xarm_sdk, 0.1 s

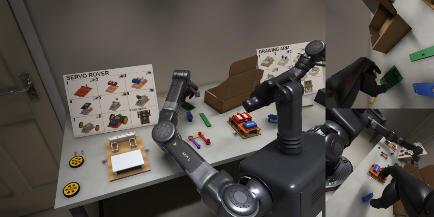R 320 -321 156, -1 1 -100, 27 96 1, 70, tips 15 4 124, 24 89 125, 6 89 125, -10 40 66, -22 40 59. L 698 -74 55, 37 5 -93, -13 99 0, 22, tips 15 -21 125, 15 -73 125, 6 -43 74, -10 -40 66, -22 -39 60. Base. Camera -54 537 667, 70 -42 -57, -54 -84 -4
right.set_servo_cartesian([320.0, -320.7, 155.8, 179.6, -0.5, 164.5])
right.set_gripper_position(620)
right.move_thumb(14.7, 4.1, 124.4)
right.move_index(23.8, 89.0, 125.4)
right.move_middle(6.5, 89.3, 124.9)
right.move_ring(-9.7, 40.4, 66.2)
right.move_little(-21.7, 39.6, 59.0)
left.set_servo_cartesian([697.7, -73.8, 55.4, 179.7, 22.0, -172.6])
left.set_gripper_position(191)
left.move_thumb(14.6, -21.4, 124.7)
left.move_index(15.0, -72.6, 125.4)
left.move_middle(6.0, -43.3, 74.0)
left.move_ring(-9.9, -39.9, 65.8)
left.move_little(-21.5, -39.2, 59.5)
base.move(0.0, 0.0, 0.0)

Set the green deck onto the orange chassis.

right.set_servo_cartesian([320.2, -320.9, 155.6, 179.6, -0.4, 164.5])
right.move_thumb(14.8, 3.9, 124.4)
right.move_index(23.7, 89.1, 125.4)
right.move_middle(6.4, 88.6, 124.9)
right.move_ring(-9.8, 40.4, 66.0)
right.move_little(-21.3, 39.5, 58.4)
left.set_servo_cartesian([699.2, -73.6, 53.7, 179.7, 22.0, -172.6])
left.set_gripper_position(190)
left.move_thumb(14.6, -21.3, 124.7)
left.move_index(14.6, -72.2, 125.6)
left.move_middle(5.9, -43.4, 74.4)
left.move_ring(-9.9, -40.0, 65.6)
left.move_little(-21.1, -39.2, 58.8)
base.move(0.1, 0.1, 0.0)
